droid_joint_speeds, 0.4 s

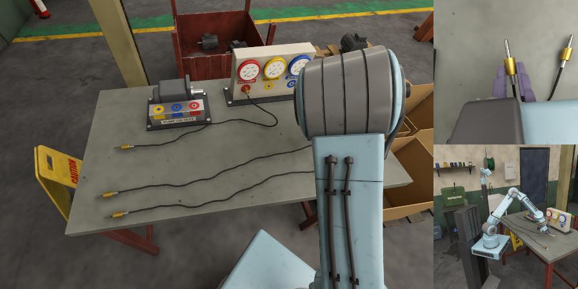R joints -58 40 -43 111 -7 12 49, 592 184 82, 58 -19 -79, -31 -95 0, 16. Torso joints 521. Base. Camera -5 229 617, 43 35 -83, 63 -77 0

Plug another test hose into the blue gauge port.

[0.48, -0.34, 0.77, -0.12, -0.28, -0.08, -0.63, 0.99, 0.000, 0.000, 0.000, 0.000]
